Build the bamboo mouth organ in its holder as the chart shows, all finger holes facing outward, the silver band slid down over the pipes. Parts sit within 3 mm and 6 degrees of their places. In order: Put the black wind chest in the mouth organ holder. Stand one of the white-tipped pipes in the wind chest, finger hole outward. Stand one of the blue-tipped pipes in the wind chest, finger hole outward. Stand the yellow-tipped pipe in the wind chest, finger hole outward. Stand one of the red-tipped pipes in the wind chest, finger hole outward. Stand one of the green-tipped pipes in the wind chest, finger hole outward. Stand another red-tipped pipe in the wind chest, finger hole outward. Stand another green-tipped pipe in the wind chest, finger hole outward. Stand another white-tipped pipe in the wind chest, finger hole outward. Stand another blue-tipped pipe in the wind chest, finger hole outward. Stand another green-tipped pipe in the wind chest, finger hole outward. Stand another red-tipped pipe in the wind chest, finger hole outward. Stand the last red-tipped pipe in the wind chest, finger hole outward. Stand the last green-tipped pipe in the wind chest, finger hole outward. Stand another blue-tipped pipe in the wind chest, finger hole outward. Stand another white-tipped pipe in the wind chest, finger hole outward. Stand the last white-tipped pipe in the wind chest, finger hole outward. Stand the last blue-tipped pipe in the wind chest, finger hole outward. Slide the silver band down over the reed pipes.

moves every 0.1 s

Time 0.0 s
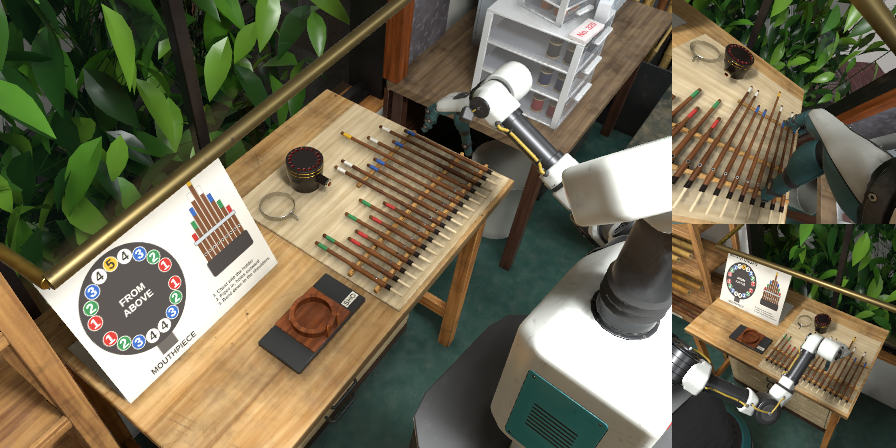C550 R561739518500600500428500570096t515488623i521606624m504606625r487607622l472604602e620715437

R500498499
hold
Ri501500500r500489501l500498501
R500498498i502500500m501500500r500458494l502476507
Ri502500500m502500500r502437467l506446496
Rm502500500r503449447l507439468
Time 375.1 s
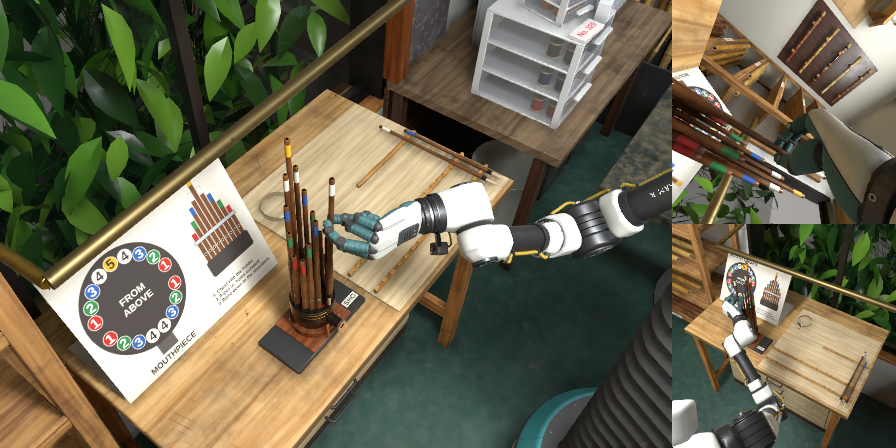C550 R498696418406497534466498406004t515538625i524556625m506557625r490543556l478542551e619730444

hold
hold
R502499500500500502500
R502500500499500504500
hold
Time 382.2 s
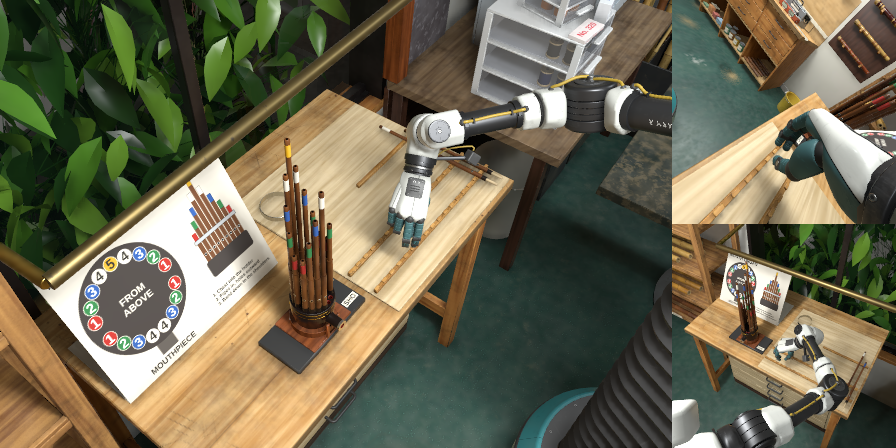C550 R539760464493599487477486404014t515532624i524561625m506561625r490540566l479539560e622695493

R506503502
hold
hold
hold
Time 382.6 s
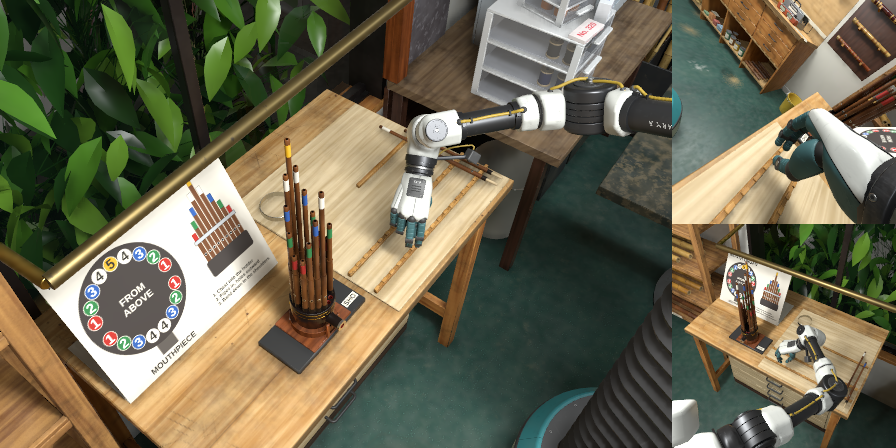C550 R541761465496599486477485404014t515532624i524561625m506561625r490540566l479539560e622696493

B502497495
B506487483
B512475468
B517463454
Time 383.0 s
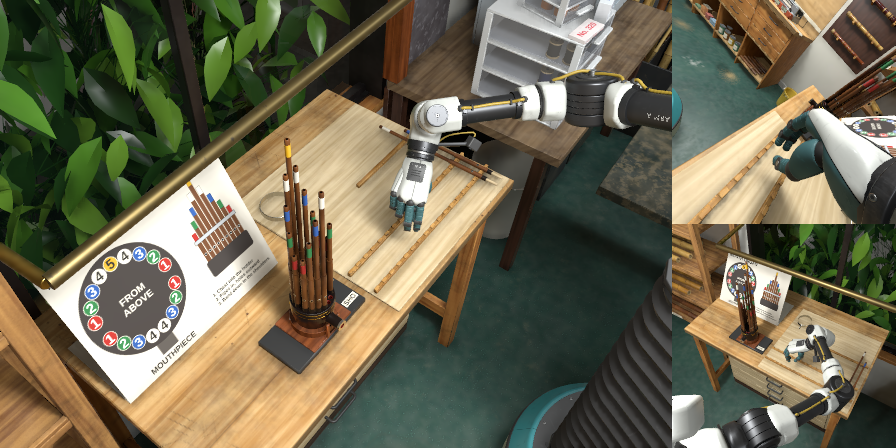C550 R541761479495599486470486406014t515532624i524561625m506561625r490540566l479539560e622696499

B521453442
B524446433
B525445430
B524446431
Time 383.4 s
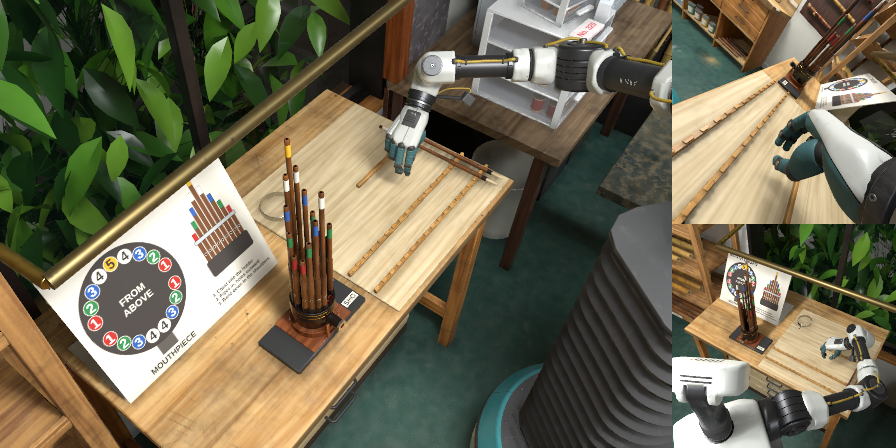C550 R541762524493599487452485414014t515532624i524561625m506561625r490540566l479539560e626696526

B521450437
B519457446
B515468459
B509480474
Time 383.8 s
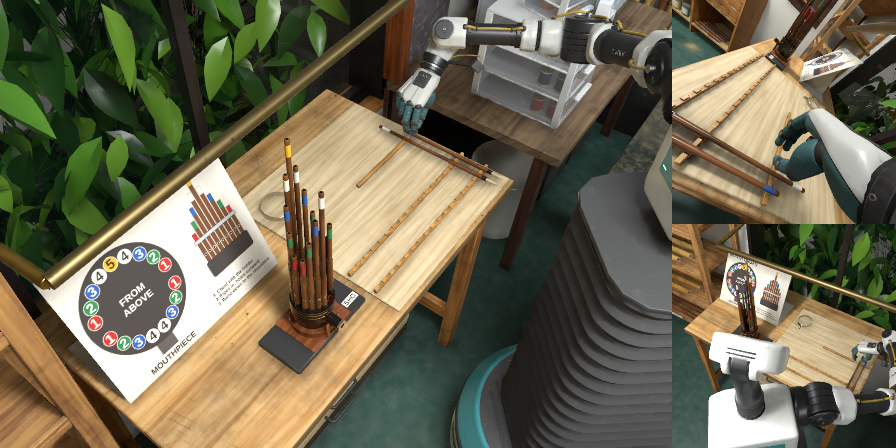C550 R549762557491599488440485422014t515532624i524561625m506561625r490540566l479539560e634695548

B503493489
hold
hold
hold
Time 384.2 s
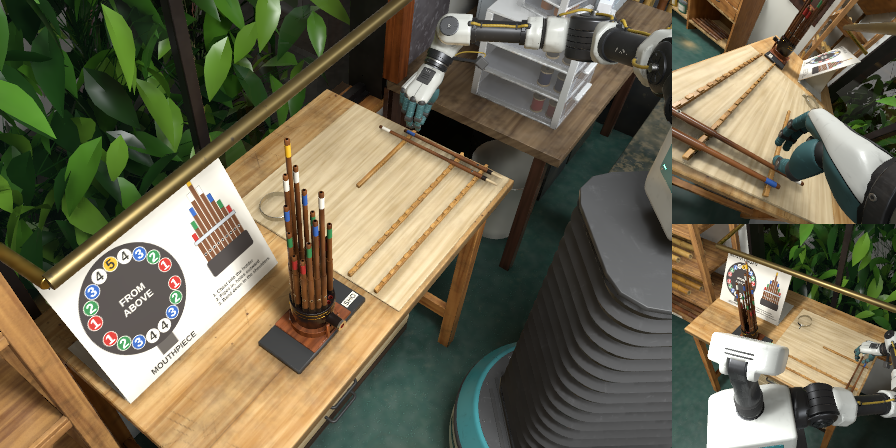C550 R550761557491599489439486422014t515532624i524561625m506561625r490540566l479539560e636695550

hold
hold
hold
hold
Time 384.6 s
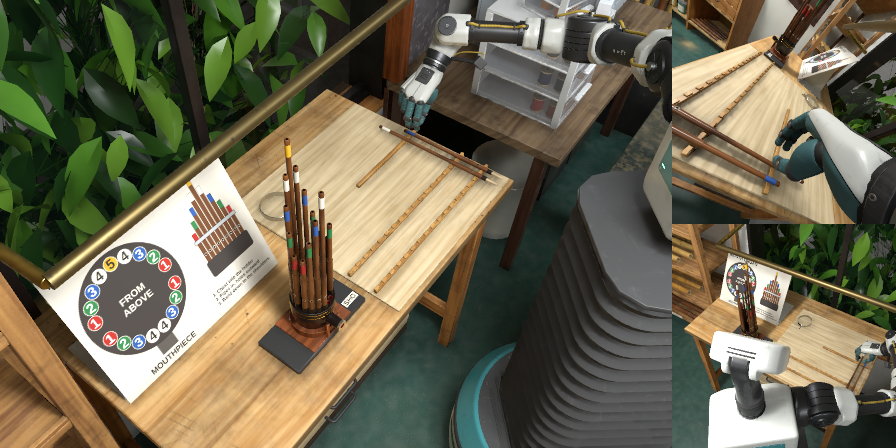C550 R550762558491599488439485422014t515532624i524561625m506561625r490540566l479539560e635696550

hold
hold
Rm500499500
R499501501500499500500t500502500r500500499
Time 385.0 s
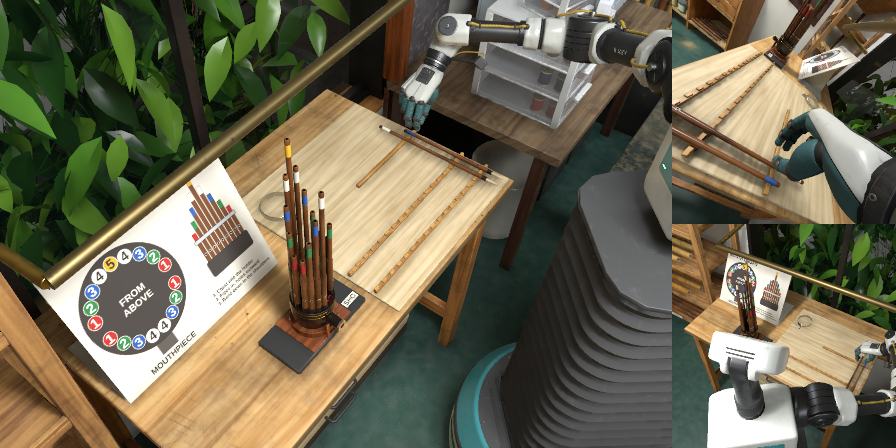C550 R550761558491599489439485422014t515532624i524561625m506561625r490540566l479539560e635696550

R498505502501498499500t500506499i499498500m500497499r500500498l500501498
R499508500t500501500i499500500m500499500r500500499l500500499
R500508498t500505498i499497499m500497499r500500499l500500499
R501506498t500500501i501500500m499500500r500500501l500500501
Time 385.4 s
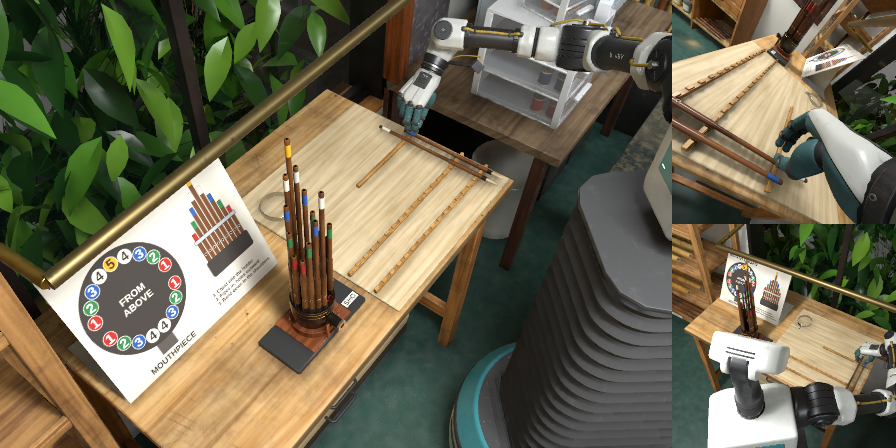C550 R549765558492599489440486421007t515537623i523559625m506558624r490540565l479539559e632700547

R500502498t500505499i500498500m500498499r500500499l500500499
Rt501509497i500496499m500496498r500500497l501500497
R501499499t500497501i500500501m500502501r500500501l500500501
Rl500500502
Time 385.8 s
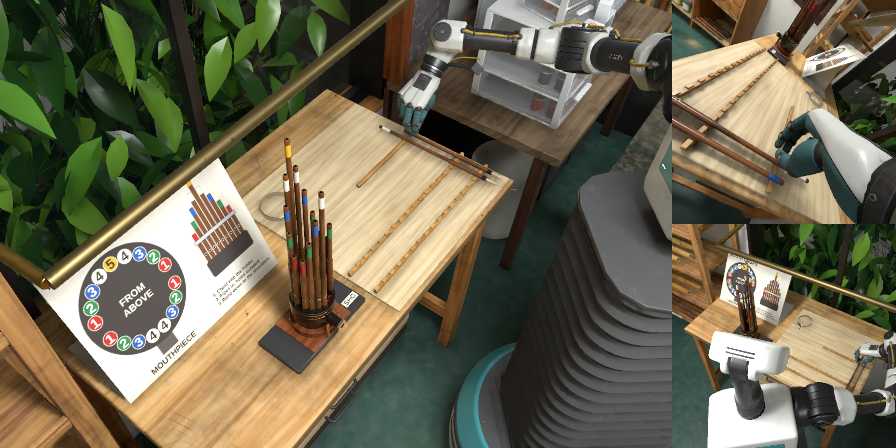C550 R549766558492599489440486421003t516540623i523558625m506557624r490540565l479539558e632701546

R501498499r500500502l500500502
Ri500501500r500500501
hold
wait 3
R500504499
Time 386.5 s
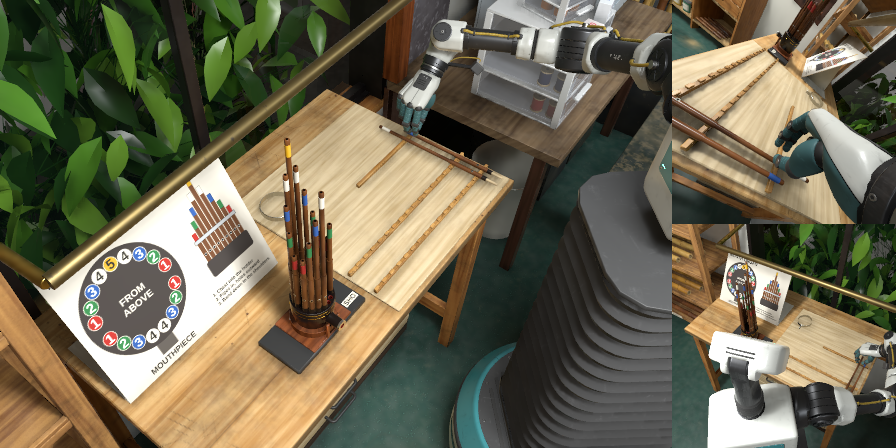C550 R549766558492599489440486421010t515534625i524559625m506560625r490540566l479539559e632701546

R499512498501501499500
R499516496
R499515497
R500514498501500500500
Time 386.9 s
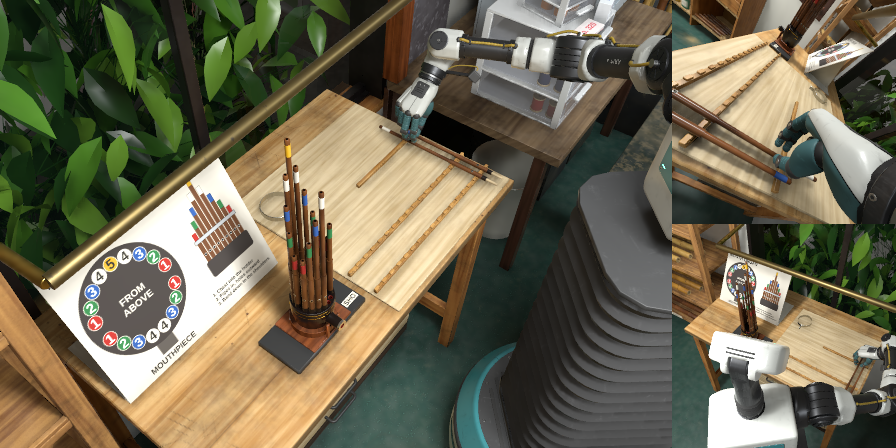C550 R549773558493599490439488421010t515534625i524559625m506560625r490540566l479539559e629705543

R500511498
R500506498
R501502498
R501500498
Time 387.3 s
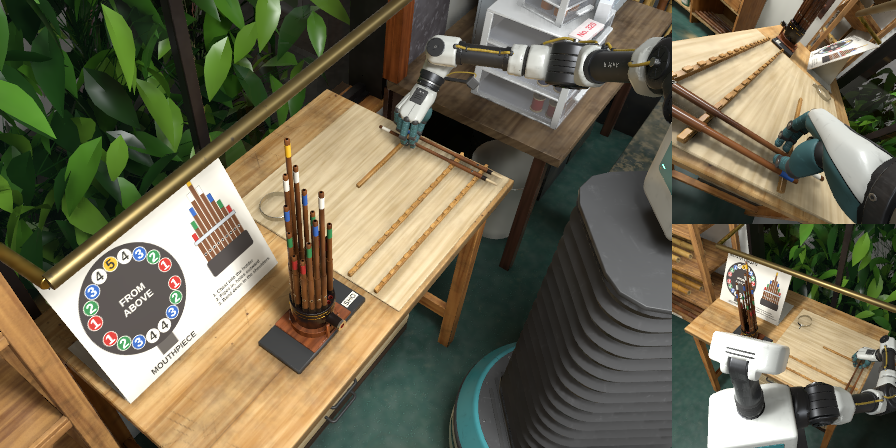C550 R548776558493599490439488421010t515534625i524559625m506560625r490540566l479539559e627707541

hold
hold
Rt500506500i500495500m500495500
hold
